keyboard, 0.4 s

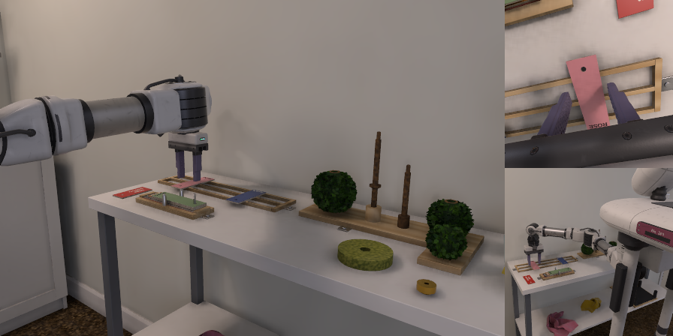R -176 288 1151, 0 100 -1, -78 1 62, 53. Base. Camera 1105, 0 23 97, 100 0 0

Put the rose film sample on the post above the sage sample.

> f12 x40
